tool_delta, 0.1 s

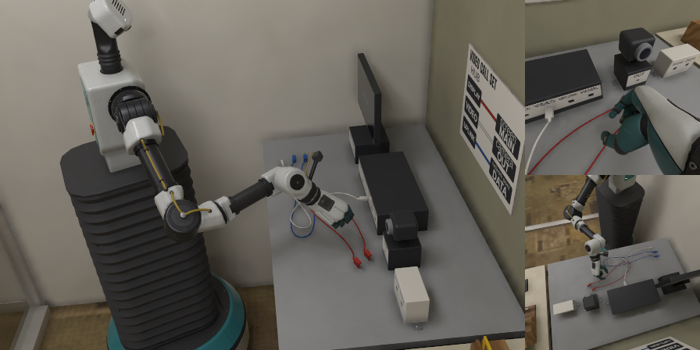R 123 1111 1356, 24 84 49, 79 12 -60, 14, tips 15 26 124, 15 67 125, 6 43 74, -10 40 66, -22 38 60. Base. Camera 1192, -6 57 82, 100 10 0

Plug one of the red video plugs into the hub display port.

R487507497493480477499t500500500i500500500m500500499r500500500l500500500
